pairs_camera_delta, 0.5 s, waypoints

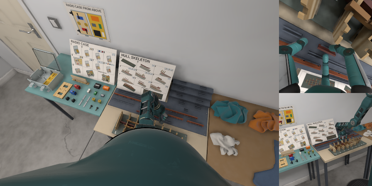R 116 167 935, 0 53 85, -94 -28 17, 52, tips 0 -63 152, 17 10 153, -17 10 152. Base. Camera 1716, 0 -53 -85

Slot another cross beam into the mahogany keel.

position x=+0 y=+1 z=+1 grip=-11 thumb thumb_x=+0 thumb_y=+1 thumb_z=+0 index index_x=-8 index_y=-5 index_z=+0 middle middle_x=+7 middle_y=-4 middle_z=+0 | base forward=+0 left=+0 turn_left=+0.0
